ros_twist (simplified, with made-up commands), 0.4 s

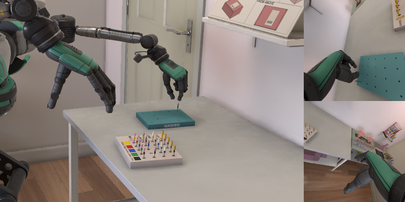R 370 -418 294, 0 0 -100, 100 0 0, 96, tips 15 -12 123, 21 106 124, 4 106 125, -13 107 122, -28 104 102. L 664 326 90, 15 13 -98, -78 63 -3, 5, tips 15 -32 125, 16 -61 126, 6 -44 74, -10 -40 66, -21 -39 59. Camera 437 -1421 614, 8 95 -30, 100 -7 4

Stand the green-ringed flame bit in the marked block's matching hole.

right_twist: {linear: {x: 0.000, y: 0.000, z: 0.000}, angular: {x: 0.00, y: 0.00, z: 0.00}}
right_gripper: {position: 0.096}
right_thumb: {thumb_x: 0.000, thumb_y: 0.000, thumb_z: 0.000}
right_index: {index_x: 0.000, index_y: 0.000, index_z: 0.000}
right_middle: {middle_x: 0.000, middle_y: 0.000, middle_z: 0.000}
right_ring: {ring_x: 0.000, ring_y: 0.000, ring_z: 0.000}
right_little: {little_x: 0.000, little_y: 0.000, little_z: 0.000}
left_twist: {linear: {x: 0.034, y: 0.102, z: -0.040}, angular: {x: 0.01, y: 0.04, z: -0.03}}
left_gripper: {position: 0.005}
left_thumb: {thumb_x: 0.000, thumb_y: 0.000, thumb_z: 0.000}
left_index: {index_x: 0.000, index_y: 0.000, index_z: 0.000}
left_middle: {middle_x: 0.000, middle_y: 0.000, middle_z: 0.000}
left_ring: {ring_x: 0.000, ring_y: 0.000, ring_z: 0.000}
left_little: {little_x: 0.000, little_y: 0.000, little_z: 0.000}
